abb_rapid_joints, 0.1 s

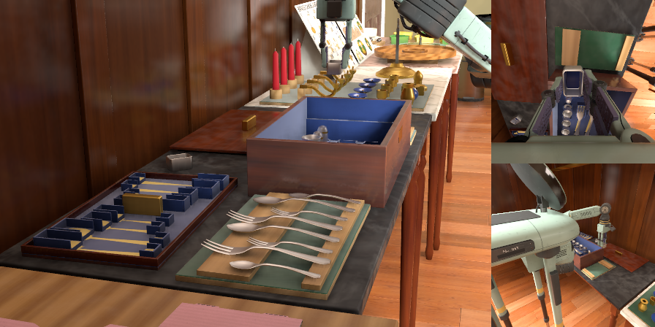R joints -71 112 61 115 58 104 31, 590 42 971, 1 1 -100, -100 -9 -1, 33. Torso joints 543. Base. Camera 267 1643 1197, 31 -91 -28, -95 -32 -2
MoveAbsJ [-71.3,111.5,61.2,115.5,58.1,104.1,31.2], vmax, fine, tool0;
g_MoveTo 33.2;
Set_torso [543.3];
Set_base [0.0,0.0,0.0];

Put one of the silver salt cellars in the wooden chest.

MoveAbsJ [-81.3,108.2,57.3,120.8,56.5,106.5,37.4], vmax, fine, tool0;
g_MoveTo 27.6;
